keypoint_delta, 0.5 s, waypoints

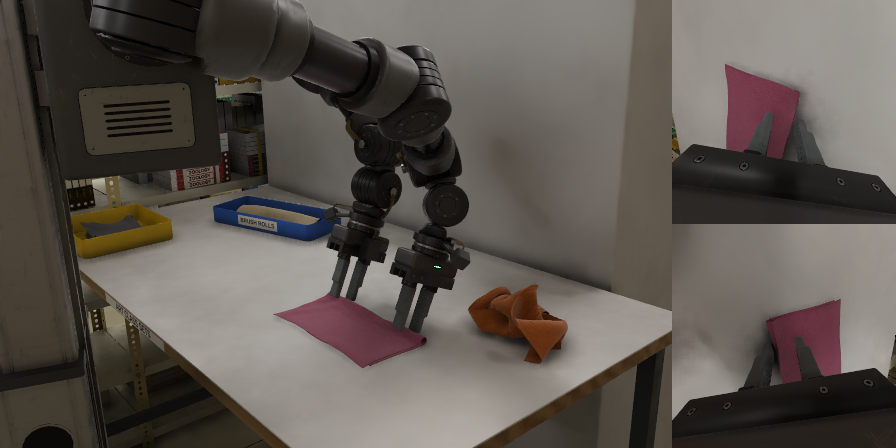R 102 488 1017, -33 91 -24, -73 -41 -55, 31. L -4 488 1161, -33 91 -24, 73 41 55, 30. Base. Camera 514, -1 29 96, 100 4 0

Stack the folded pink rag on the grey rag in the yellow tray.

R505478504533505523529521520 L506478505532505523527521520 B500500500
